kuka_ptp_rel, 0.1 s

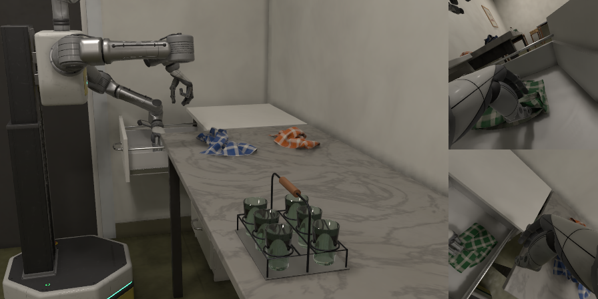R joints 89 27 -83 115 65 -86 107, 533 98 932, -24 0 -97, 97 3 -24, 29, tips 15 28 134, 26 74 135, 7 74 136, -11 43 71. L joints 19 60 -44 93 120 -56 -78, 447 297 637, -14 -32 -94, -17 94 -30, 31, tips 15 -27 134, 26 -74 135, 7 -74 135, -11 -43 71. Torso joints 676. Base. Camera 125 -2123 1319, 26 93 -26, 96 -27 0

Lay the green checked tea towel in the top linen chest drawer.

L: PTP_REL {A1 -0.02, A2 0.72, A3 0.26, A4 1.01, A5 0.15, A6 0.07, A7 0.65}
L: GRIP(30.4)
L: SET_index({index_x 0.2, index_y 1.1, index_z 0.6})
